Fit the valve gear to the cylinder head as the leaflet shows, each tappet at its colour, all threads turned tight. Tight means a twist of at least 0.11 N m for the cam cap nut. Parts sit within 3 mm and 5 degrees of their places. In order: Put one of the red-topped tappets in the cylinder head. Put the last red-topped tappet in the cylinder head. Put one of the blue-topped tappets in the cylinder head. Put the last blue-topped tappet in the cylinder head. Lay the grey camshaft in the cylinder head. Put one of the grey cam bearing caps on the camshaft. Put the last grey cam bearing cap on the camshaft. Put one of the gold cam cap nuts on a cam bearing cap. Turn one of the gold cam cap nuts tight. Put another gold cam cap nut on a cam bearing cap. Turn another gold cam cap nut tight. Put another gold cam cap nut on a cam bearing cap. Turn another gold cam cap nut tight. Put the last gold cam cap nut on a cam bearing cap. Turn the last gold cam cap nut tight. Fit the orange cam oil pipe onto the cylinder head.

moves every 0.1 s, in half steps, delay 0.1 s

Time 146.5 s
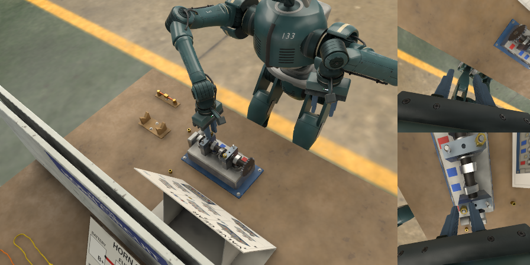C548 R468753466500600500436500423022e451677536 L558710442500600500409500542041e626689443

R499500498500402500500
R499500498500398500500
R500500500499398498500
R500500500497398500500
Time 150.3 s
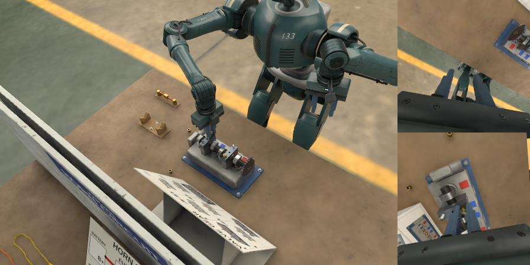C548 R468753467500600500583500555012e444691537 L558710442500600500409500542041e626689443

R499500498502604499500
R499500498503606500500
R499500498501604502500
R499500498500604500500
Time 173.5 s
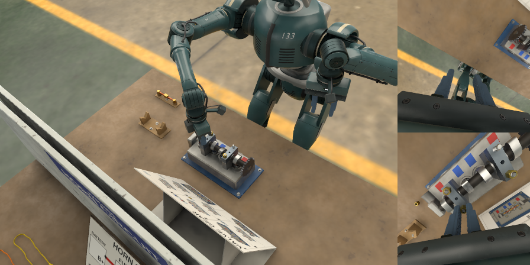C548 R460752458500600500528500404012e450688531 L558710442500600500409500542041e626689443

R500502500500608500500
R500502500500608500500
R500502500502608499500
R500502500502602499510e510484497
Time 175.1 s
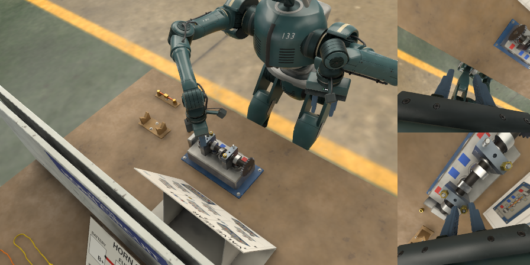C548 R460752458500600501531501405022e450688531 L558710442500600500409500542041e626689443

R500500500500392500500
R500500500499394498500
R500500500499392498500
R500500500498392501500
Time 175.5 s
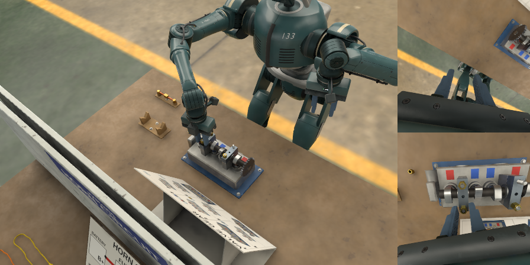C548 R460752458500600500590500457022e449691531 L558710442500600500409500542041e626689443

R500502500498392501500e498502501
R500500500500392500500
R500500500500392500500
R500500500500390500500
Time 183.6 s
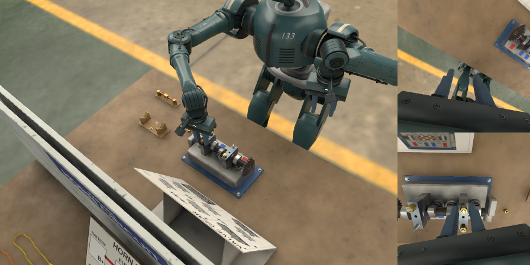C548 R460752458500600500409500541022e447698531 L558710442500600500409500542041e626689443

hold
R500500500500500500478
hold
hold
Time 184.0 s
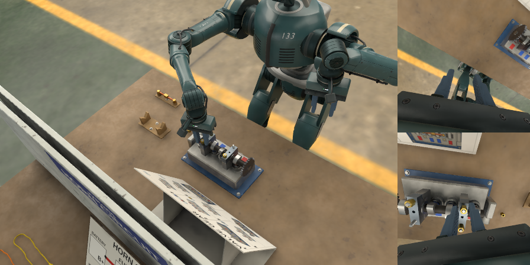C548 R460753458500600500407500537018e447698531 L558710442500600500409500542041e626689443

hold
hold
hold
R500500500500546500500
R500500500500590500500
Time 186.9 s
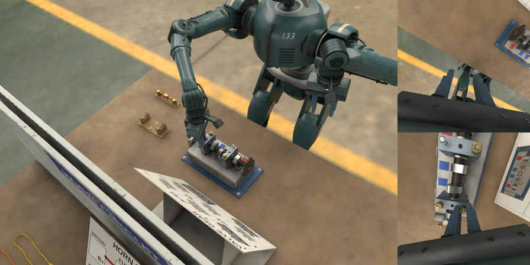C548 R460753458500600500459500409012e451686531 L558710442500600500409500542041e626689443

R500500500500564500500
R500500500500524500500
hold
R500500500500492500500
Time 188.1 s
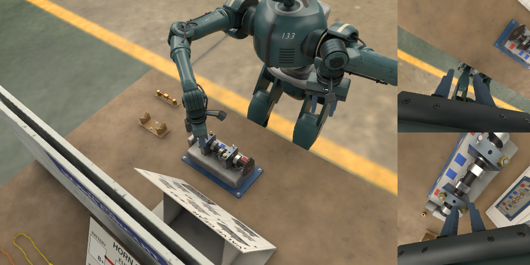C548 R460753458500600500522500402022e450689531 L558710442500600500409500542041e626689443

R500500500500394500500
R500500500499392498500
R500500500499392498500
R500500500498392501500e498502501
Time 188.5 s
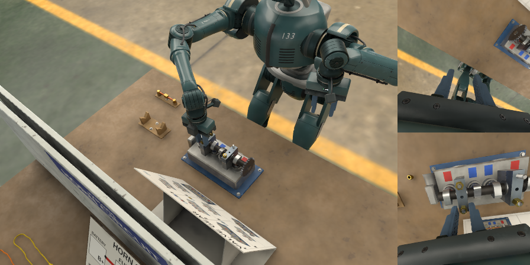C548 R460753458500600500585500448022e449692531 L558710442500600500409500542041e626689443

R500500500498392501500
R500500500500392500500
R500500500500394500500
R500500500500392500500
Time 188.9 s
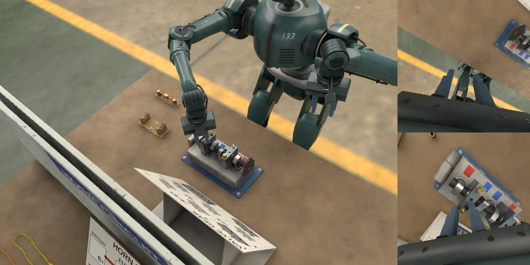C548 R460753458500600500597500526022e448693531 L558710442500600500409500542041e626689443

R500500500500392500500
R500500500499392498500
R500500500499392498500
R500500500500392500500
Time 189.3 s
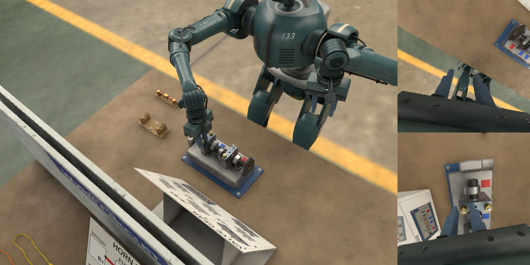C548 R460753458500600500548500588022e448695532 L558710442500600500409500542041e626689443

R500500500500394500500
R500500500500392500500
R500500500498392501500
R500500500498392501500e498500501
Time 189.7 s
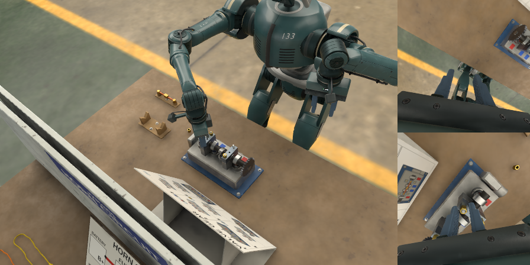C548 R460753458500600500470500596022e448697531 L558710442500600500409500542041e626689443

R500500500500392500500
R500500500500400500500
R500502500500438500500
R500500500500476500500
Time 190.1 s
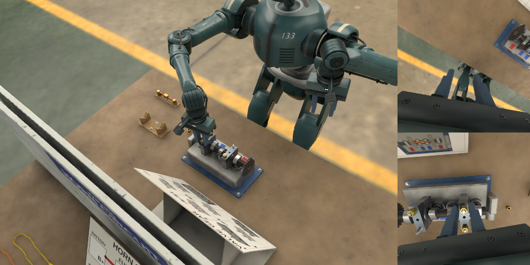C548 R460753458500600500412500547022e447698532 L558710442500600500409500542041e626688443

hold
R500500500500500500478
hold
hold
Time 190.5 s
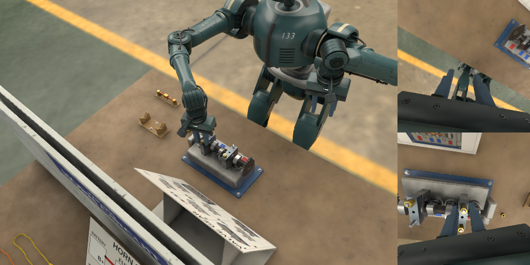C548 R460753458500600500407500537019e447698532 L558710442500600500409500542041e626689443

hold
hold
hold
R500500500500544500500
R500500500500588500500
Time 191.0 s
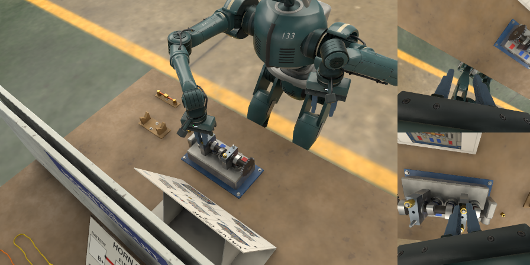C548 R460753458500600500407500537012e447698532 L558710442500600500409500542041e626689443

R500500500500604500500
R500500500502604499500
R500500500502604499500
R500500500500604500500e501490502
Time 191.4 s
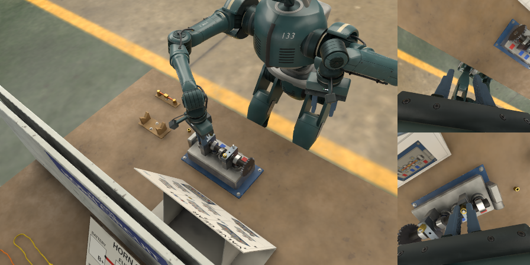C548 R460753458500600500453500588012e447698531 L558710442500600500409500542041e626689443

R500500500500604500500
R500500500500606500500
R500500500500604500500
R500500500500604500500
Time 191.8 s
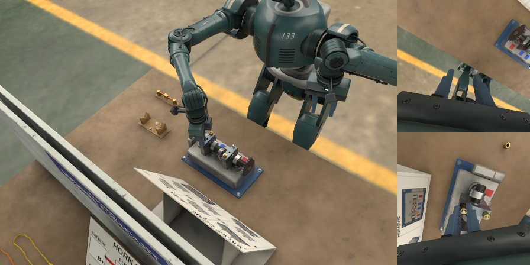C548 R460753458500600500529500596012e448696532 L558710442500600500409500542041e626689443

R500500500502606499500
R500500500502606499500e504486499
R500500500500604500500
R500500500501604502500
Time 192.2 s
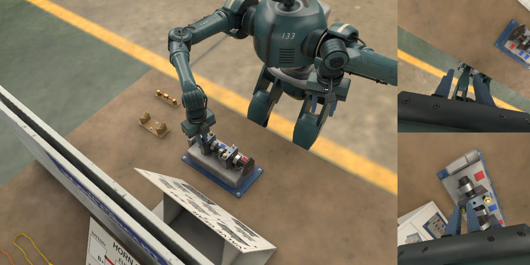C548 R460753458500600500588500548012e448694532 L558709442500600500409500542041e626689443

R500500500503604500500
R500502500502604499500
R500502500500604500500
R500502500500604500500
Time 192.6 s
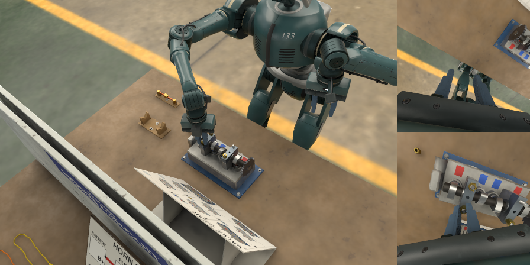C548 R460753458500600500596500472012e449692531 L558710442500600500409500542041e626689443

R500502500500604500500
R500502500500604500500
R500502500502606499500
R500502500502600499500e507484500
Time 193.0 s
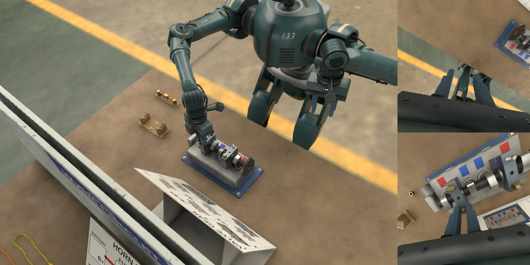C548 R460753458500600500549500413012e449690531 L558710442500600500409500542041e626689443

R500502500500578500500
R500502500500554500500
R500502500500542500500
R500502500500538500500
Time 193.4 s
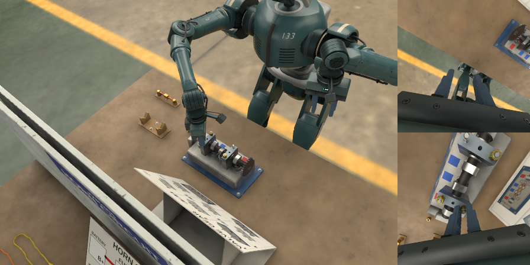C548 R460753458500600500492500400012e450688531 L558710442500600500409500542041e626689443

R500502500500524500500
hold
hold
R500502500500500500510
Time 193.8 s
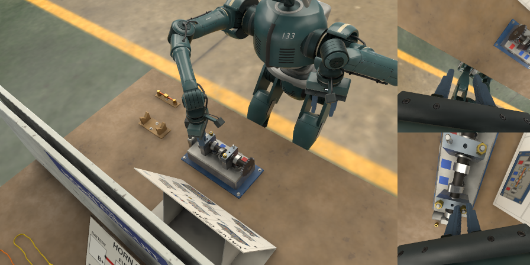C548 R460753458500600500475500403012e450687531 L558710442500600500409500542041e626689443

hold
hold
hold
R500498500500492500500
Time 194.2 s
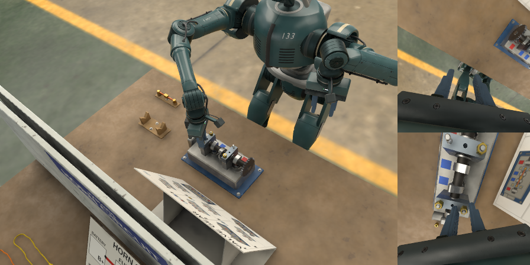C548 R460753458500600500475500403022e450687531 L558710442500600500409500542041e626689443

R500498500500456500500
R500500500500416500500
R500500500500396500500
R498500501500392500500
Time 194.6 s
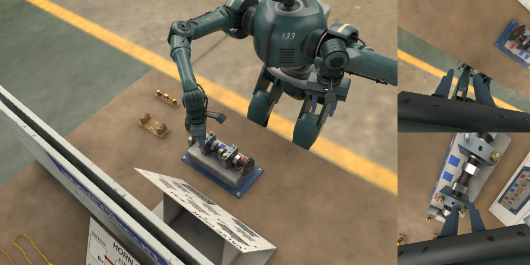C548 R461753458500600500506500400022e450688531 L558710442500600500409500542041e626689443

R500500500500392500500
R500498500500400500500
R500482500500436500500
R498466501500476500500
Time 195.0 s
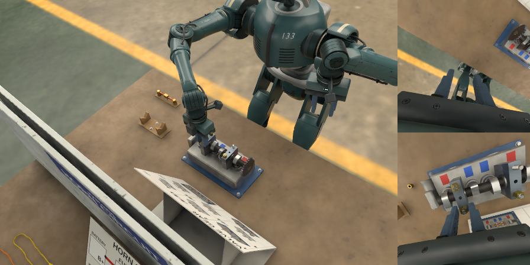C548 R461753458500600501575500434022e449691531 L558710442500600500409500542041e626689443

R494456512500492500500
R489456525500490500510
R484474536500478500500
R482492540500468500500
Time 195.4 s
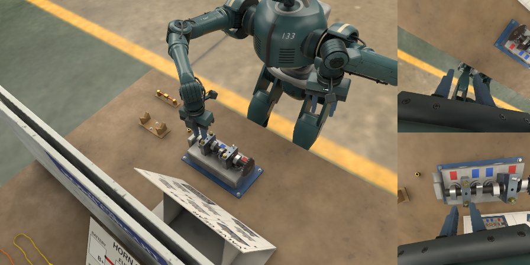C548 R459745460500600501584500445028e448687534 L558710442500600500409500542041e626689443

R481506541500462500500
R481510541500462500500
R481514541500462500500
R482518540500462500500
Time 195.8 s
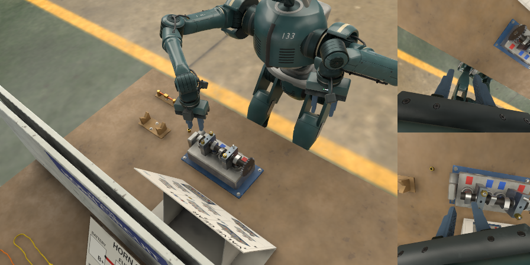C548 R455745469500600500595500469032e441687543 L558710442500600500409500542041e626689443

R481520541500462500500
R481520541500462500500e477506539
R481522541500462500500e480504540
R482524543500462500500
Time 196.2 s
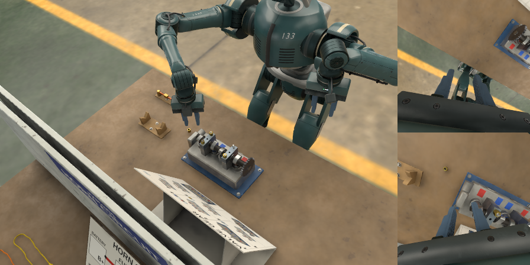C548 R451749478500600500600500498032e435689551 L558710442500600500409500542041e626689443

R482526543502462499500
R481528541502462499500
R482530540500462500500
R482534540500462500500
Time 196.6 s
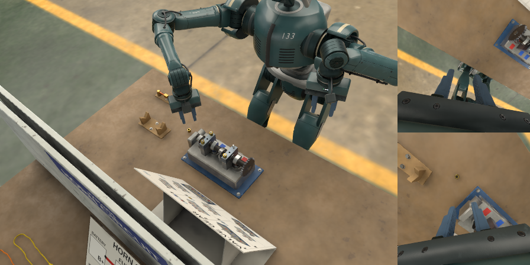C548 R447754487500600500596500526032e431692560 L558710442500600500409500542041e626689443

R481544541500462500500
R481552541500466500500
R486566532500478500500
R490572520
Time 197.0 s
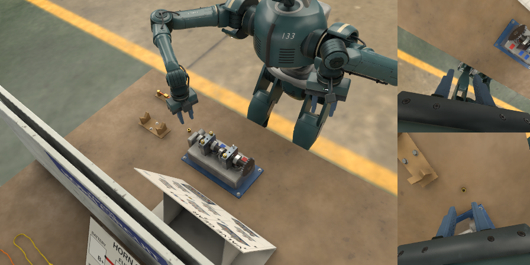C548 R443764496500600500585500552032e428697569 L558710442500600500409500542041e626689443

R495560511
R498538504
R500518500
hold
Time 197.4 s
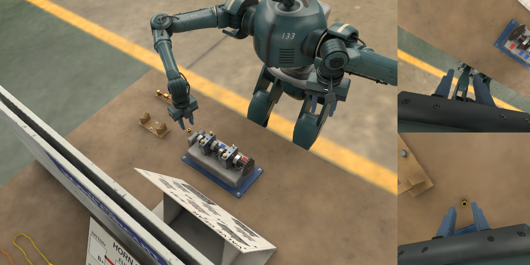C548 R442776499500600500583500555032e427703570 L558710442500600500409500542041e626689443

hold
hold
R502502499500484500500
R502506499500468500500
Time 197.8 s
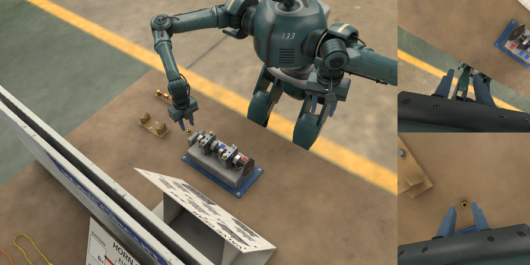C548 R442777499500600500583500556032e427703570 L558710442500600500409500542041e626689443

R502508499500462500500e500498500
R501508502500462500500e500498500
R501508502500462500500e500502497
R502508499500462500500e500504497
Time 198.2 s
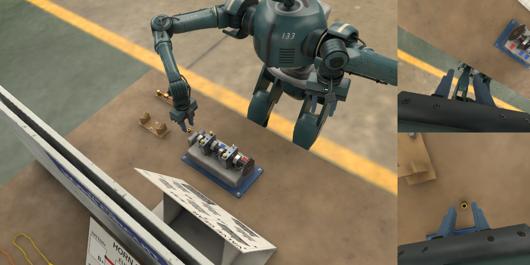C548 R442778499500600500564500577032e427703570 L558709442500600500409500542041e626689443

R502508499500462500500e500504497
R501506502500462500500e500502500
R501508502500464500500
R500510500500468500500
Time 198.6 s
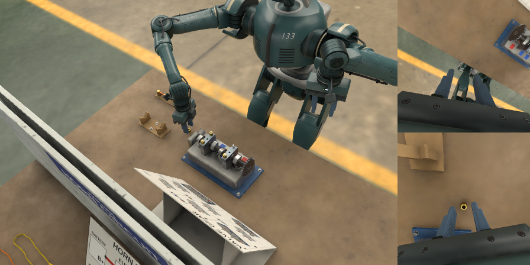C548 R442780499500600500539500592032e427704569 L558710442500600500409500542041e626689443

R500516500500480500500
R500520500
R500514500
hold
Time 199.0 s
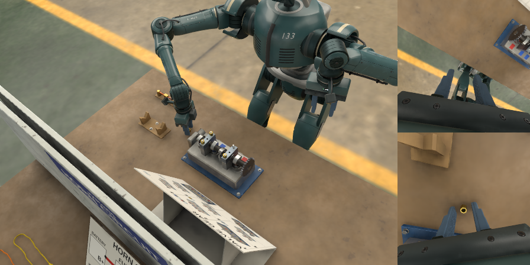C548 R442784499500600500528500596032e427705569 L558710442500600500409500542041e626689443

hold
R500500500500500500468
hold
hold
hold
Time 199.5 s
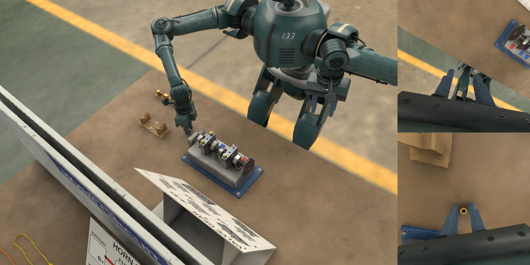C548 R442784499500600500528500596018e427706569 L558710442500600500409500542041e626689443

hold
hold
R500498500
R500484500
R500466500
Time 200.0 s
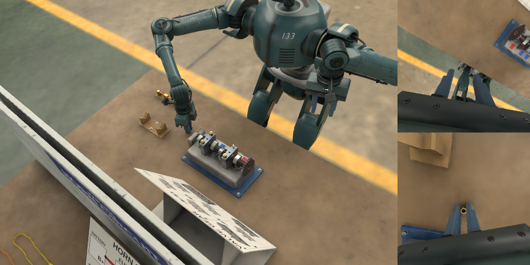C548 R442784499500600500528500596012e427706569 L558710442500600500409500542041e626689443

R500440500
R500418497
R507404492
R517400483502498499500
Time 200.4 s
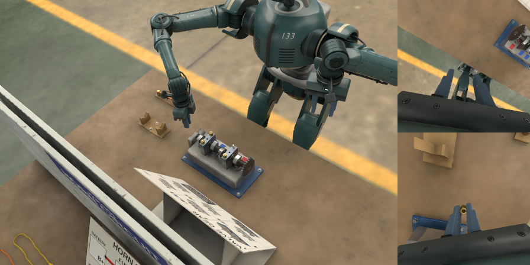C548 R442772499500600500528500596012e427701571 L558710442500600500409500542041e626689443

R531404468502492499500e515452467
R542418452500484500500
R554438438500478500500
R564456428500476500500
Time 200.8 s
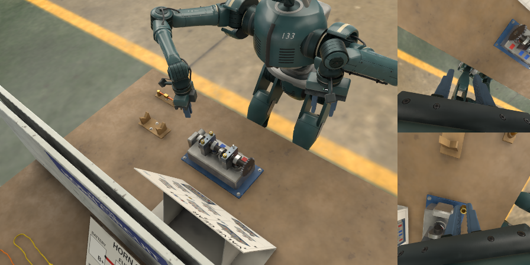C548 R448751493500600500522500598012e430691565 L558710442500600500409500542041e626689443

R571474424500474500500
R572486422500474500500
R571496421500474500500
R573500420497472500500
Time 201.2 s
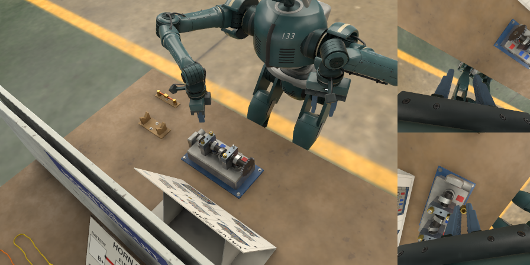C548 R463744476500600501503499600012e438689547 L558710442500600500409500542041e626689443

R573502420497472500500e563502424
R571502421498474501500
R566504427500476500500
R557508439499480498500
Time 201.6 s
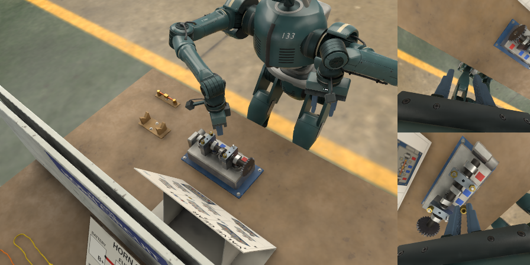C548 R479744459500600501483499599012e452689529 L558709442500600500409500542041e626688443

R536510458497488500500
R519512479498488501500
R506510491500456500500
R500504497499418498500
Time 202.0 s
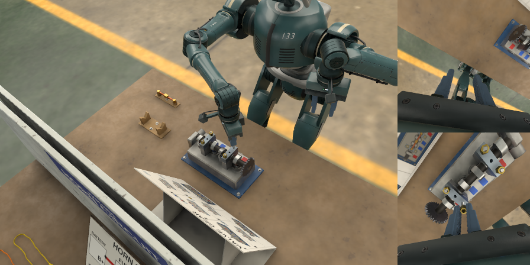C548 R488747449500600500471500596012e463692520 L558710442500600500409500542041e626689443

R500500500499400498500
R500500500498398501500
R500500500498396501500
R500500500500402500500
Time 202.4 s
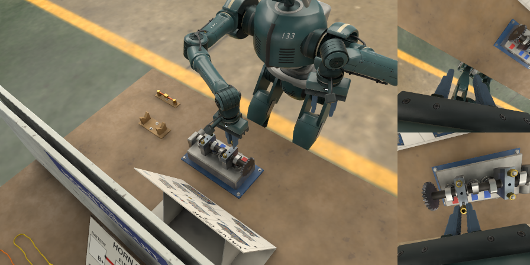C548 R488747449500600500418500557012e463694520 L558710442500600500409500542041e626689443

R498500501500438500500
R500500500500478500500
hold
hold
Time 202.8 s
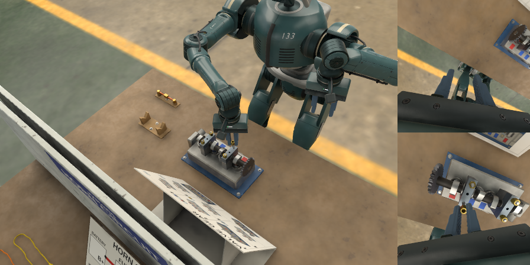C548 R488747449500600500401500513012e463695520 L558710442500600500409500542041e626689443

R500500500500500500500
R501504502
R501506502
R500510500
R500512500
